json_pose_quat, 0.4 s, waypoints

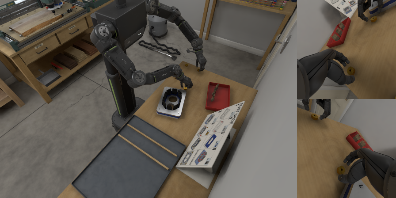R 473 119 881, 1 0 -100, 87 50 1, 37, tips 13 14 104, 20 64 106, 5 64 105, -8 34 55, -18 33 50. L 462 358 881, 0 0 -100, -87 49 0, 37, tips 13 -15 104, 20 -64 106, 5 -64 105, -8 -34 55, -18 -33 50. Base. Camera 831 -752 1873, -40 48 -78, 80 59 -5
{"right": {"position": [0.473, 0.119, 0.881], "rotation": [0.003, 0.500, 0.866, 0.002], "gripper": 0.037, "thumb": [0.013, 0.014, 0.104], "index": [0.020, 0.064, 0.106], "middle": [0.005, 0.064, 0.105], "ring": [-0.008, 0.034, 0.055], "little": [-0.018, 0.033, 0.050]}, "left": {"position": [0.462, 0.358, 0.881], "rotation": [0.000, -0.503, 0.864, 0.001], "gripper": 0.037, "thumb": [0.013, -0.015, 0.104], "index": [0.020, -0.064, 0.106], "middle": [0.005, -0.064, 0.105], "ring": [-0.008, -0.034, 0.055], "little": [-0.018, -0.033, 0.050]}, "base": [0.000, 0.000, 0.000]}

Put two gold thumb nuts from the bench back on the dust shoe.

{"right": {"position": [0.471, 0.120, 0.865], "gripper": 0.026, "thumb": [0.013, 0.019, 0.104], "index": [0.020, 0.057, 0.106], "middle": [0.005, 0.059, 0.105], "little": [-0.018, 0.033, 0.049]}, "left": {"position": [0.462, 0.358, 0.865], "rotation": [0.001, -0.503, 0.865, 0.001], "gripper": 0.026, "thumb": [0.013, -0.020, 0.104], "index": [0.020, -0.058, 0.106], "middle": [0.005, -0.059, 0.105], "little": [-0.017, -0.033, 0.050]}}
